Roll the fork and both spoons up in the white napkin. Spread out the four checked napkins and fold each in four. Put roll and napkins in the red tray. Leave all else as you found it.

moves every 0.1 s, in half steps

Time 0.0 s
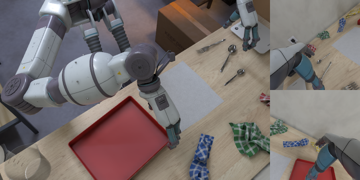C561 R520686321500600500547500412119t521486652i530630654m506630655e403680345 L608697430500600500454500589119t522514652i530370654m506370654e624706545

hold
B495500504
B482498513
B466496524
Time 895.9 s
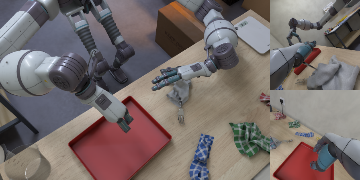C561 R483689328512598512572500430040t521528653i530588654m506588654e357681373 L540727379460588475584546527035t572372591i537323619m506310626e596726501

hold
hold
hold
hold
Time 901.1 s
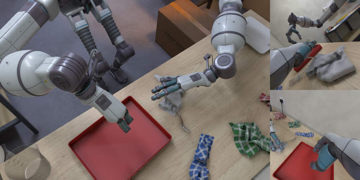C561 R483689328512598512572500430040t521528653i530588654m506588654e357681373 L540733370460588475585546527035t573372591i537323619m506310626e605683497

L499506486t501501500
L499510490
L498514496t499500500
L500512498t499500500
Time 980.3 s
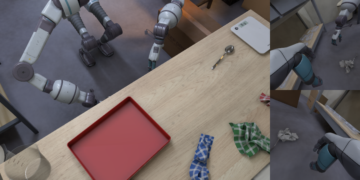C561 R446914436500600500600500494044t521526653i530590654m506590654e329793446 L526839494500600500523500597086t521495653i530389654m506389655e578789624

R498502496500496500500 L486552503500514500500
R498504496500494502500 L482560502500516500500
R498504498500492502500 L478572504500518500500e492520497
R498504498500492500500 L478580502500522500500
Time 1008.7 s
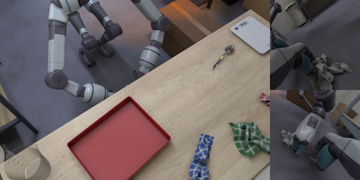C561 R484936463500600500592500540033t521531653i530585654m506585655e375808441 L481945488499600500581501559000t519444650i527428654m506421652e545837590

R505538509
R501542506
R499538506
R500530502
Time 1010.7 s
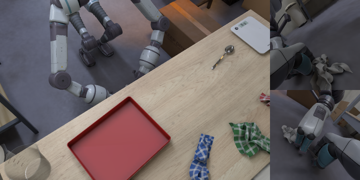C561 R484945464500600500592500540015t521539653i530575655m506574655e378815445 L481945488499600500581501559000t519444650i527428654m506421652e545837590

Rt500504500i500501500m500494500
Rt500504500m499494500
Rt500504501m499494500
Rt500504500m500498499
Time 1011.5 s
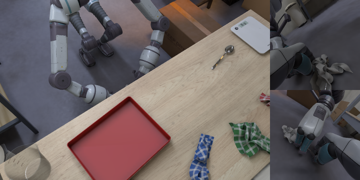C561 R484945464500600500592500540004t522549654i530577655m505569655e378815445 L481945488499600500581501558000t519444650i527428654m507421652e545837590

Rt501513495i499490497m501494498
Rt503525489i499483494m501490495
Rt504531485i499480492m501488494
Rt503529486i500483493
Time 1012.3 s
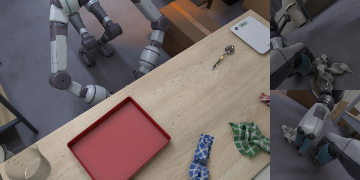C561 R484945464500600500592500540000t523551652i530572653m506568654e378815446 L481945488499600500581501559000t519444650i527428654m507421652e545837590

Rt501523490i500487495m500490495
Rt502526488i499485494m500489495
Rt502529486i499483493m500488494
Rt502529487
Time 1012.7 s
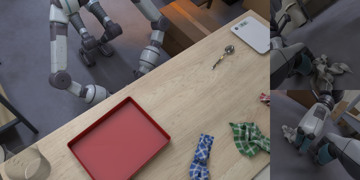C561 R484945464500600500592500540000t522551652i529572653m506567654e378815446 L481945488499600500581501559000t519444650i527428654m507421652e545837590

R500500500t501522491i500487496m501490496
Rt501519492i501489496m501491496
hold
Rt501520492
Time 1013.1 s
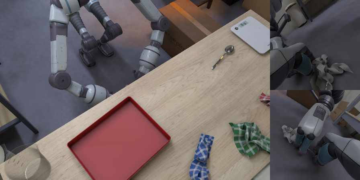C561 R484945464500600500592500540000t522550652i530572654m505567654e378815446 L481945488499600500581501559000t519444650i527428654m507421652e545837590

Rt501523490i500487495
Rt501526488i499485494m501489494
Rt502528487i499484493
Rt502529487i500483493m501488494
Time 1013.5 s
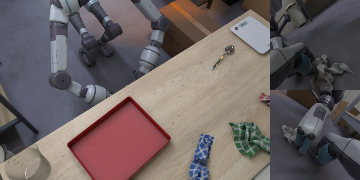C561 R484945464500600500592500540000t522551652i529572653m505567654e378815445 L481945488499600500581501559000t519444650i527428654m507421652e545837590

Rt501523490i501487495m501490495
Rt500520492i500489496m501492496
hold
Rt500523490i500487495m501490495
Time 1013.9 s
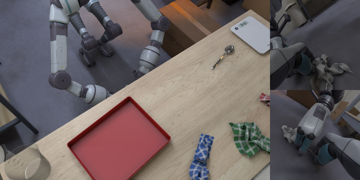C561 R484945464500600500592500540000t522551652i529572653m506567654e378815445 L481945488499600500581501559000t519444650i527428654m507421652e545837590

Rt500521491i500488496m501491496
Rt500520492i500489496 Lt506478490i501520492m500504499
Rt500523490i500487495m500490495 L504508500t504494497i501508496m500499500
Rt500520492i500489496m500491496 Lt502517503i501492500m499493502
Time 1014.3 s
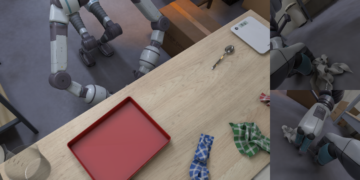C561 R484945464500600500592500540000t522551652i530572654m506567654e378815445 L481945488499600500581501559001t520445650i528428654m506420653e545837591

Rt500521491i500488495 L502506500t502526504i501484501m499491502
Rt500524490i500486495m501490495 L502502500t501529503i502482501
Rt500525489 Lt501525501i502484501
Rt499519492i500489496m501491495 L502502502t501519500i502490500
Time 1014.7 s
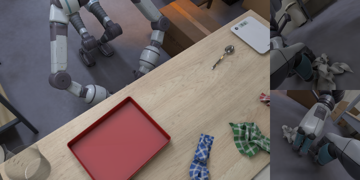C561 R484945464500600500592500540000t522551652i530572654m506567654e378815445 L481945487500600500581500559043t521474653i530410654m506412654e545837590

L500500502
L498498502
L498496500t500496500i500499500
L500496500t500491500i499504500
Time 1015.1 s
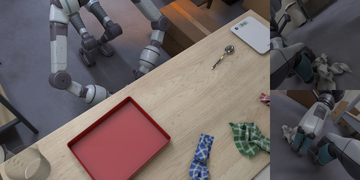C561 R484945464500600500592500540000t522551652i530572654m506568654e378815445 L481945488500600500581500559050t522480653i531406654m506412655e545836591

L500496500i499505500
Lt499495500i499505500
hold
Li500501500
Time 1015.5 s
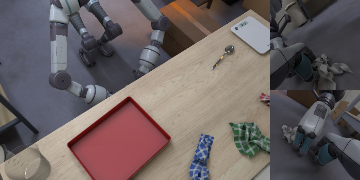C561 R484945464500600500592500540000t522551652i530572654m506568654e378815445 L481944488500600500581500559041t521473653i529412654m506412655e545836591

Lt500499500
hold
hold
L500486500t500498500i500502500m500503500
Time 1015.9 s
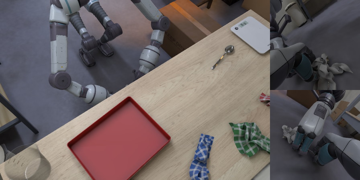C561 R484945464500600500592500540000t522551652i530572654m506568654e378815445 L481944488500600500581500559040t521473653i530412654m506412655e545836591

L500470502i500501500m500501500
L502458502t501490498i500506499m500504499
L502454502500502502500t500498500i500501500m500501500
L502454502t500496500i500502500m500502500
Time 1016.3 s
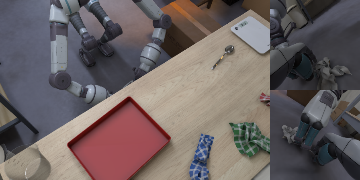C561 R484945464500600500592500540000t522551652i530572654m506568654e378815445 L481935488500600500581501558032t522467652i530415654m506415654e549834593

L502458504t501490498i500506499m500504499
L501470506t500501500i500499500m500501500
L501482506500498500500t499505501i500498501m500498500
L505494509500494500500m500497501
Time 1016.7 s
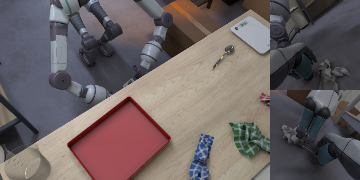C561 R484945464500600500592500540000t522551652i530572654m506568654e378815445 L482929490500600499581501559032t521467653i530415654m506416654e551832596

L507498511500488500500
L513500513500482500500
L515500513500476500500e499502536
L517500516500470500500
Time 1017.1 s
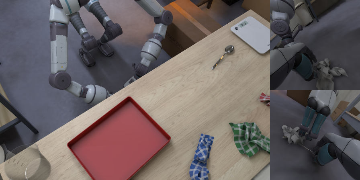C561 R484945464500600500592500540000t522551652i530572654m506568654e378815445 L484929492500600500571500570034t521469653i530415655m506415655e551832602

L518500520500466500500
L518500520500464500500
L518500518498462498500
L518502518498464498500
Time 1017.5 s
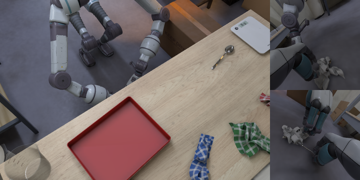C561 R484945464500600500592500540000t522551652i530572654m506568654e378815446 L488929495499600500553500585034t521469653i530415655m506415655e547835614

L518502518500464498500
L519500516500466498500
L517502514498468498500
L517506512498468498500
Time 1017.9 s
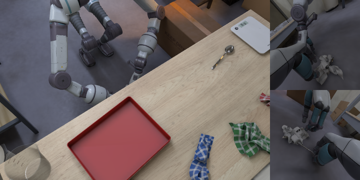C561 R484945464500600500592500540000t522551652i530572654m506568654e378815446 L492930499500600500528500596034t521469653i530415655m506415655e539840625

L517512510500466498500
L519516508500464498500e444528535
L519518508498466498500
L517518508498468498500
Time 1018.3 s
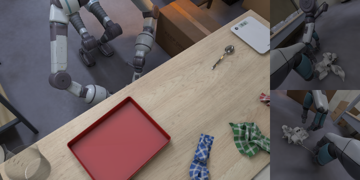C561 R484945464500600500592500540000t522551652i530572654m506568654e378815446 L496933501499600500503500600034t521469653i530415655m506415655e528845633

L515518507500470498500
L514516505500476498500
L510512503500482498500
L504508500
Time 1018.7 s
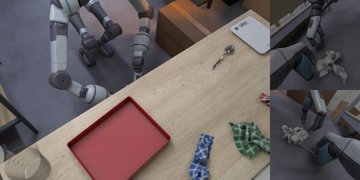C561 R484945464500600500592500540000t522551652i530572654m506568654e378815446 L499935502499600500487500599034t521469653i530415655m506415655e518849637

Rt498518493m500489495
hold
hold
hold
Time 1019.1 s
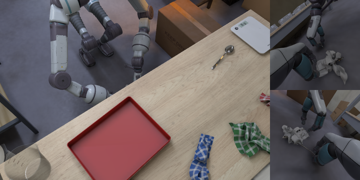C561 R484945464500600500592500540000t522550652i530572654m505567654e378815446 L499936501500600500487500599034t521469653i530415655m506415655e517850636

hold
hold
hold
hold
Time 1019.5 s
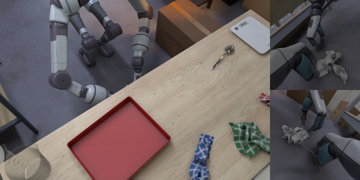C561 R484945464500600500592500540000t522550652i530571654m505567654e378815446 L499936501500600500487500599034t521469653i530415655m506415655e517850637

hold
hold
hold
hold
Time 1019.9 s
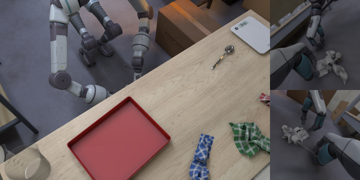C561 R484945464500600500592500540000t522550652i530571654m505567654e378815445 L499936501500600500487500599034t521469653i530415655m506415655e517850637

hold
hold
hold
hold
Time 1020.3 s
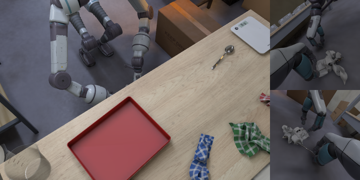C561 R484945464500600500592500540000t522550652i530571654m505567654e378815445 L499936501500600500487500599034t521469653i530415655m506415655e517850637

hold
hold
hold
hold
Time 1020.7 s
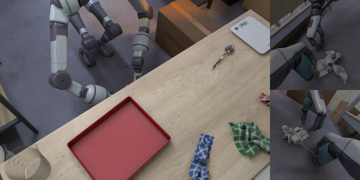C561 R484945464500600500592500540000t522550652i530571654m505567654e378815445 L499936501500600500487500599034t521469653i530415655m506415655e517850637

hold
hold
hold
hold
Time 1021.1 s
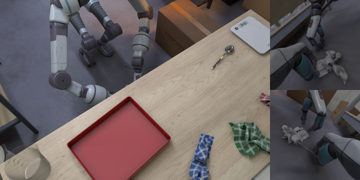C561 R484945464500600500592500540000t522550652i530571654m505567654e378815445 L499936501500600500487500599034t521469653i530415655m506415655e517850637

hold
hold
hold
hold
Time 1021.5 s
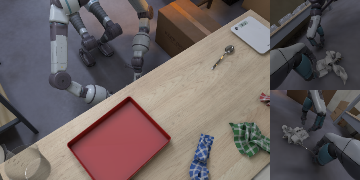C561 R484945464500600500592500540000t522550652i530571654m505567654e378815446 L499936501500600500487500599034t521469653i530415655m506415655e517850637

hold
hold
Rt498518493m502489494
hold
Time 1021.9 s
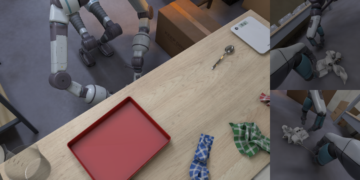C561 R484945464500600500592500540000t522550652i530571654m505567654e378815446 L499936501500600500487500599034t521469653i530415655m506415655e517850637

hold
hold
hold
hold
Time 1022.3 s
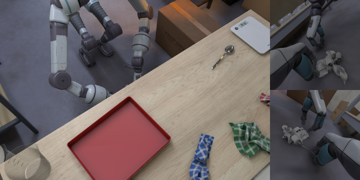C561 R484945464500600500592500540000t522550652i530571654m507567654e378815445 L499936501500600500487500599034t521469653i530415655m506415655e517850637

hold
hold
hold
hold
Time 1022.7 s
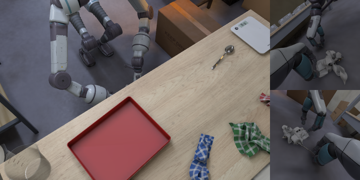C561 R484945464500600500592500540000t522550652i530571654m507567654e378815445 L499936501500600500487500599034t521469653i530415655m506415655e517850637

hold
hold
hold
hold
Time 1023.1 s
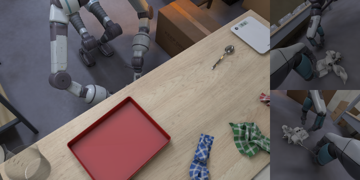C561 R484945464500600500592500540000t522550652i530571654m507567654e378815445 L499936501500600500487500599034t521469653i530415655m506415655e517850637

hold
hold
hold
L489508505500504500500t500497500i500503500m500503500
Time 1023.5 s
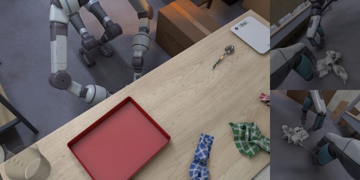C561 R484945464500600500592500540000t522550653i530571654m507567654e378815445 L499936501500600500487500599034t521469653i530415655m506415655e517850637

L481516508500506500500i500502500m500501500
L479522508500506500500t501489498i500507498m500504499
L485522505500506500500t500498500i500502500m500502500
L494526503t501495499i500504499m500503499
